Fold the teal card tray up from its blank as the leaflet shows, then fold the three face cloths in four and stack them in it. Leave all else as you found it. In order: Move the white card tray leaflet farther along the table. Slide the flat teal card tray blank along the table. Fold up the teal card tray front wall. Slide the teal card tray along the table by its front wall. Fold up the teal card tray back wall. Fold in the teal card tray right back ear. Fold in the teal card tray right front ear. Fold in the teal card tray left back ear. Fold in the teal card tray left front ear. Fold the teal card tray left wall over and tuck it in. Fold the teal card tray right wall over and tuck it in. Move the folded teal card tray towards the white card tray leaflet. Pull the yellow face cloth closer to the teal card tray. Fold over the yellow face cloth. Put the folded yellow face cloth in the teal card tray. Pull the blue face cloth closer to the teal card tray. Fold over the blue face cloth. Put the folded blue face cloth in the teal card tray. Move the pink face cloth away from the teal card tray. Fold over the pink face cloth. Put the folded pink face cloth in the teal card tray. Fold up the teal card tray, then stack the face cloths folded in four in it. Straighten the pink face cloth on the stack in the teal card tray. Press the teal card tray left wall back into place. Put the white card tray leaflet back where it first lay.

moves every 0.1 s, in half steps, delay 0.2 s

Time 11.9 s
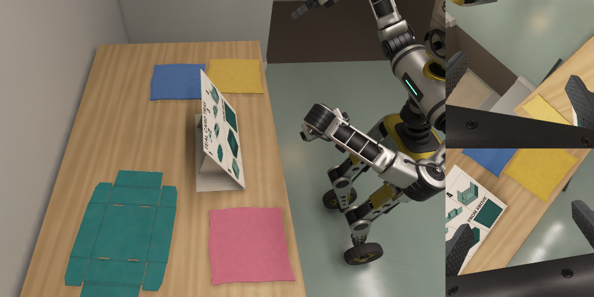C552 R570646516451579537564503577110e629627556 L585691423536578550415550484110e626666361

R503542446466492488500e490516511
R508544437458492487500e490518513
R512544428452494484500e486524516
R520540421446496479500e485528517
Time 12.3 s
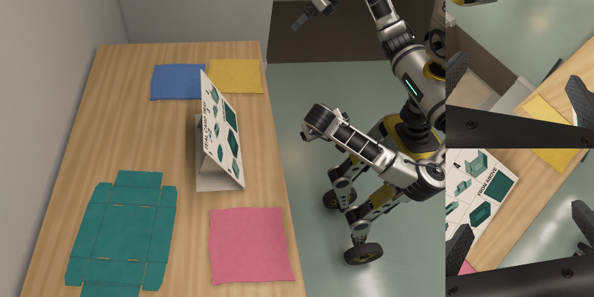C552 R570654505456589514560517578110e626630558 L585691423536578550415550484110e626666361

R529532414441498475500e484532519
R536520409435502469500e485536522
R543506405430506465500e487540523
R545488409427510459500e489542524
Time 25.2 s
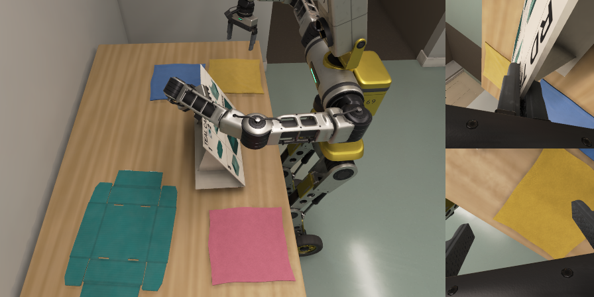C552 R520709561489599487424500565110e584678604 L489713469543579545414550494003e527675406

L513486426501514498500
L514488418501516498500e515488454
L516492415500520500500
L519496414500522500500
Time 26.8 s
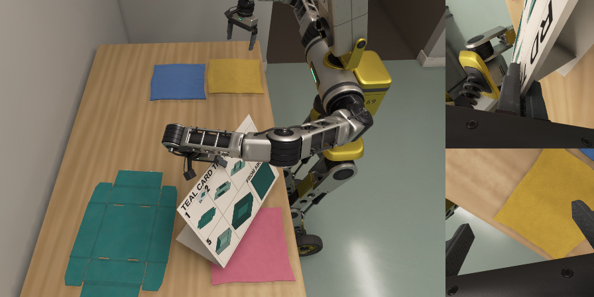C552 R520709560489599487424500565110e584678604 L506710397562578511428550548003e543656378

L517498413500528500500e518488484
L516498415500528500500e520492481
L516498415498528499500e519496478
L517500413499528497500e519500478
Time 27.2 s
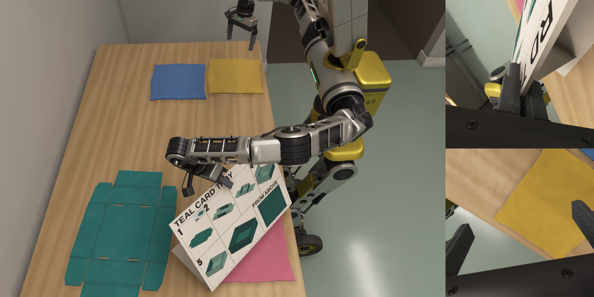C552 R520709561489599487424500565110e584678604 L510710378562578498440550562003e547653374

L517500413501526498500e524506474
L516498415500526500500
L513498416498528499500
L513500416498528499500
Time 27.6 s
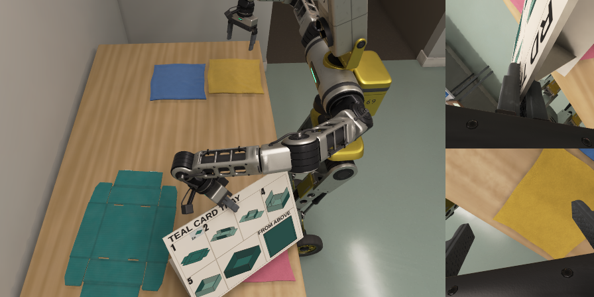C552 R520709560489599487424500565110e584678604 L514710359560578485454550574003e553654368

L511500415498526499500e527518471
L512500413500526500500
L511502415501522498500
L509504416498520499500e517520482
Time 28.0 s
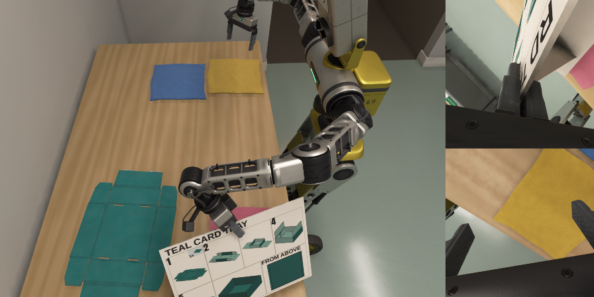C552 R520709560489599487424500565110e584678604 L517710339555578471471550582003e559657362

L507508415498522499500e520526481
L508510418500522500500e517526482
L506512432500520500500e516524485
L502516450498518499500e517520488
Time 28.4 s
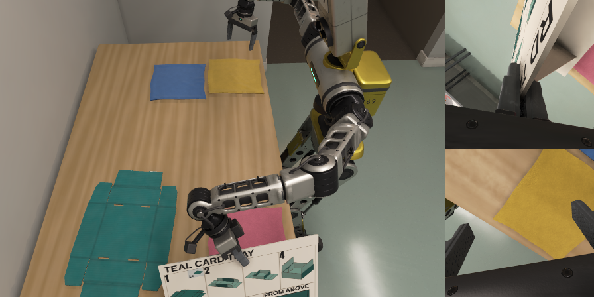C552 R520709560489599487424500565110e584678604 L520712320550578463486550586003e562662358

L500520471498512499500e508516493
L502520487e503508499
L500512496
hold
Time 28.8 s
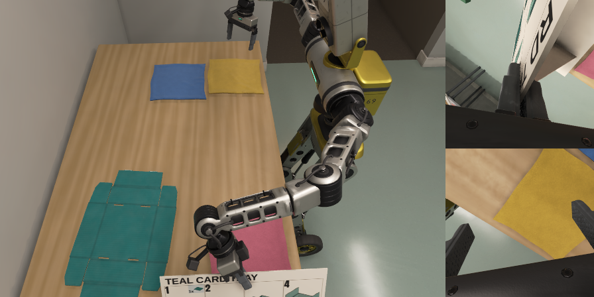C552 R520709560489599487424500565110e584678604 L521716311545578457496550587003e564665356

hold
L499498502497500501500
hold
hold
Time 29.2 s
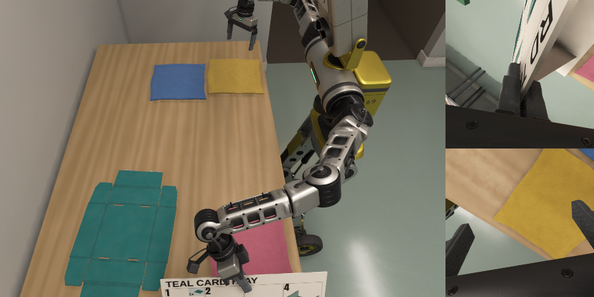C552 R520709560489599487424500565110e584678604 L520717310546578457496550587003e564665356

hold
L500500500
L500502500
L500504500499500502500
L500506500
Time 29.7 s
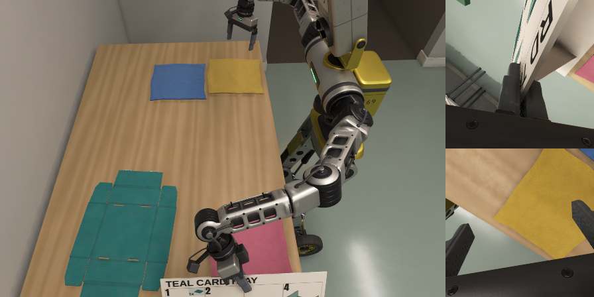C552 R520709560489599487424500565110e584678604 L520717310545578457496550586003e564665356

L500506500
L499506502
L499506502
L499506502499500502500
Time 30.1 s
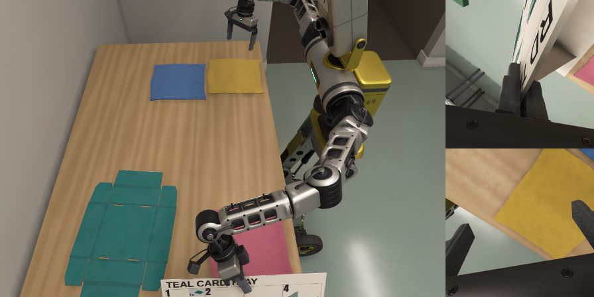C552 R520709560489599487424500565110e584678604 L521719310545578457496550586003e564666355

L500504500
L500504500
hold
L500500500500500500500
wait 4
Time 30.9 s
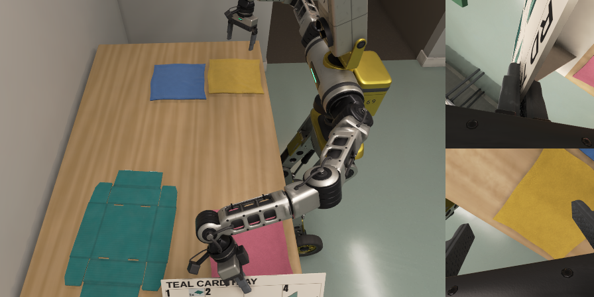C552 R520709561489599487424500565110e584678604 L520720310545578457496550586003e564666355

hold
L500500500500500500540
L500500500502500501540
L500500500502500501540
L500500500499500502518
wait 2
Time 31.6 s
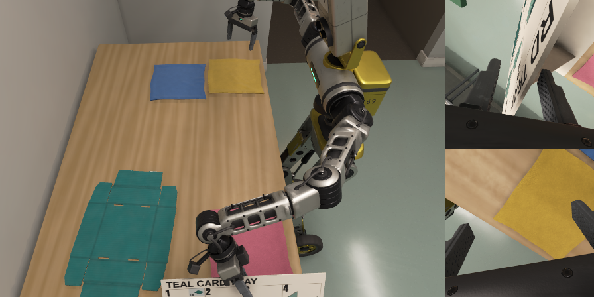C552 R520709561489599487424500565110e584678604 L520720310544579457495550587050e564666355

hold
hold
L493488506
L485472513501498498500
L475456524
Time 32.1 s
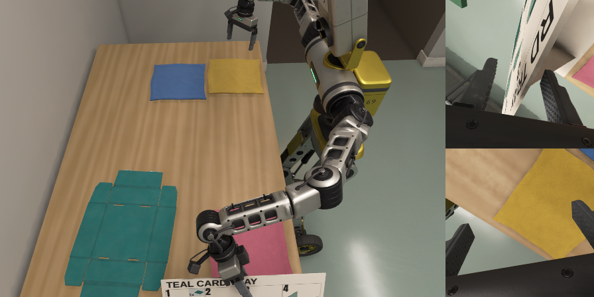C552 R520709560489599487424500565110e584678604 L520719311544579457495550586050e564666355

L470450535499500497500
L466450553
L464458567501500503500
L463478573506504512500
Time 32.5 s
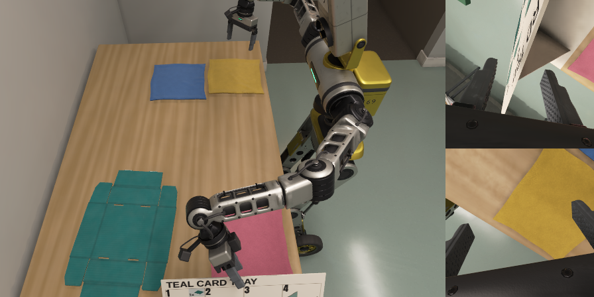C552 R520709560489599487424500565110e584678604 L513709319545578457495550586050e558662360

L463500573510508520500e510484498
L463514573512508526500
L463520578514508527500
L463526578514510527500
